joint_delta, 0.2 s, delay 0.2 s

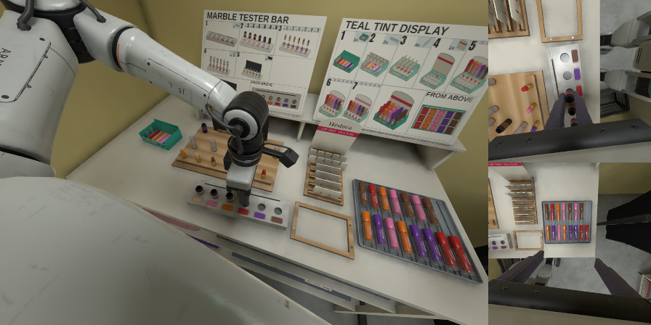R joints 124 58 -99 100 -68 107 -136, 420 -310 1131, 0 0 -100, 0 -100 0, 128. L joints 113 38 -118 126 -83 69 6, 345 143 919, 0 0 -100, -97 -23 0, 21. Torso joints 369. Base. Head 28 49. Camera 138 36 1335, 57 31 -76, 47 -88 0

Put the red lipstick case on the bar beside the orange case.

L492498495500489494505492 B500500500
